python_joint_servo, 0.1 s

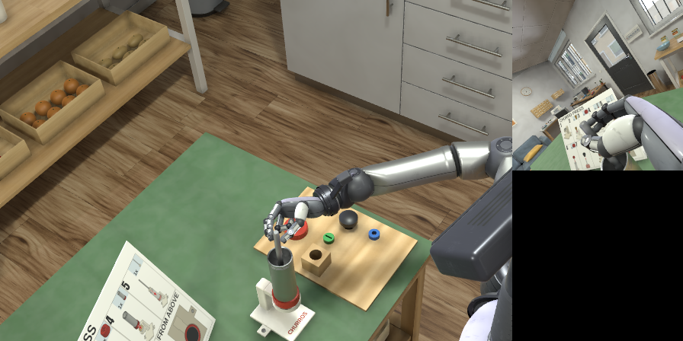R joints 99 79 73 111 14 -23 -18, 506 -122 300, -2 100 -4, 100 2 0, 13, tips 12 25 105, 20 51 105, 5 51 105, -8 36 47. Torso joints 828. Base. Camera 52 589 1401, 38 -56 -73, -89 -44 -12
arm.servo_j([1.728, 1.373, 1.275, 1.935, 0.242, -0.403, -0.319])
arm.gripper.move(0.013)
arm.move_thumb(0.012, 0.025, 0.105)
arm.move_index(0.020, 0.051, 0.105)
arm.move_middle(0.005, 0.051, 0.105)
arm.move_ring(-0.008, 0.036, 0.047)
torso.move(0.828)
base.move(0.000, 0.000, 0.000)

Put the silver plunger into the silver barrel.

arm.servo_j([1.850, 1.378, 1.232, 1.932, 0.121, -0.405, -0.145])
arm.gripper.move(0.035)
arm.move_thumb(0.012, 0.011, 0.105)
arm.move_index(0.020, 0.067, 0.105)
arm.move_middle(0.005, 0.066, 0.105)
arm.move_ring(-0.008, 0.035, 0.051)
